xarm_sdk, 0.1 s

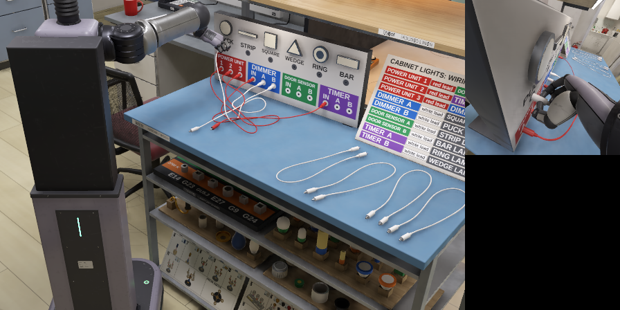R 563 -449 1001, 43 -39 -81, -68 -74 0, 1, tips 14 29 90, 15 47 91, 5 38 53, -8 36 47. Base. Camera -1522 -434 1796, 85 -2 -52, -2 -100 1
arm.set_servo_cartesian([562.9, -448.8, 1000.5, -179.9, -35.7, -42.7])
arm.set_gripper_position(8)
arm.move_thumb(13.6, 29.3, 89.6)
arm.move_index(15.4, 47.4, 91.4)
arm.move_middle(5.2, 37.8, 53.0)
arm.move_ring(-8.3, 36.0, 47.0)
base.move(0.0, 0.0, 0.0)

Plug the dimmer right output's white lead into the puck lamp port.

arm.set_servo_cartesian([570.3, -453.8, 1002.6, -179.8, -36.2, -42.7])
arm.set_gripper_position(0)
arm.move_thumb(17.6, 50.1, 76.7)
arm.move_index(20.5, 26.3, 76.4)
arm.move_middle(5.2, 37.8, 53.1)
arm.move_ring(-8.3, 36.0, 47.1)
base.move(0.1, 0.0, 0.0)
